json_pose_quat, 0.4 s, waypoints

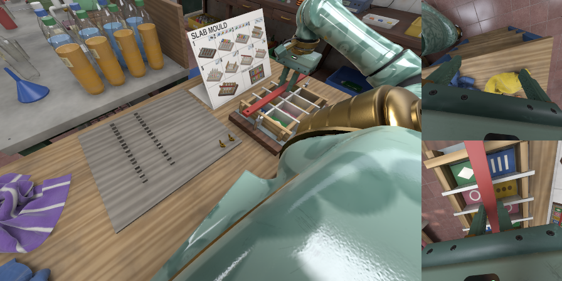R 263 -586 975, -1 1 -100, 99 -13 -1, 21. L 204 578 1013, 1 0 -100, 58 82 1, 110. Base. Head -48 54. Camera 136 -54 1310, 39 -44 -81, -74 -67 0
{"right": {"position": [0.263, -0.586, 0.975], "rotation": [0.004, -0.751, -0.660, 0.001], "gripper": 0.021}, "left": {"position": [0.204, 0.578, 1.013], "rotation": [0.006, 0.302, 0.953, 0.001], "gripper": 0.110}, "base": [0.000, 0.000, 0.000], "head": [-0.837, 0.943]}

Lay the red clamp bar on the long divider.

{"right": {"position": [0.248, -0.645, 0.954], "rotation": [0.003, -0.748, -0.663, 0.006], "gripper": 0.009}, "left": {"position": [0.205, 0.578, 1.012]}}
